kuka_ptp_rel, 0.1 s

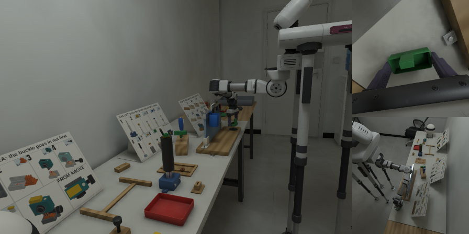R joints 3 93 108 101 91 72 99, 551 -393 24, -1 0 -100, 38 93 0, 84. Torso joints 656. Base. Camera 259 1381 517, 40 -89 -23, -92 -39 -7

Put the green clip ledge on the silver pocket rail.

PTP_REL {A1 -0.50, A2 1.32, A3 -1.37, A4 0.80, A5 -1.36, A6 1.07, A7 -0.46}
GRIP(73.8)
